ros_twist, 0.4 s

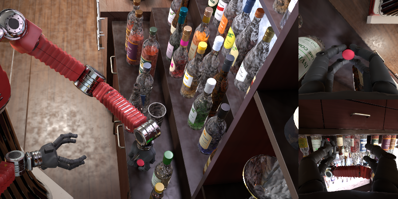R 356 203 920, 44 87 -23, -89 46 0, 85, tips 18 -50 147, 18 50 147, -18 50 147, -18 -50 147. L 577 332 894, 0 0 -100, -100 2 0, 6, tips 20 10 145, 18 -12 145, -18 -2 142, -18 5 143. Camera 886 -250 2188, -29 53 -80, 79 60 11

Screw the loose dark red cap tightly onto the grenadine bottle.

right_twist: {linear: {x: 0.000, y: 0.000, z: 0.000}, angular: {x: 0.00, y: 0.00, z: 0.00}}
right_gripper: {position: 0.085}
right_thumb: {thumb_x: 0.000, thumb_y: 0.000, thumb_z: 0.000}
right_index: {index_x: 0.000, index_y: 0.000, index_z: 0.000}
right_middle: {middle_x: 0.000, middle_y: 0.000, middle_z: 0.000}
right_ring: {ring_x: 0.000, ring_y: 0.000, ring_z: 0.000}
left_twist: {linear: {x: -0.030, y: -0.057, z: 0.195}, angular: {x: 0.00, y: 0.00, z: 1.02}}
left_gripper: {position: 0.000}
left_thumb: {thumb_x: 0.001, thumb_y: 0.012, thumb_z: 0.006}
left_index: {index_x: 0.000, index_y: -0.015, index_z: 0.008}
left_middle: {middle_x: 0.000, middle_y: -0.018, middle_z: 0.009}
left_ring: {ring_x: 0.000, ring_y: 0.021, ring_z: 0.008}
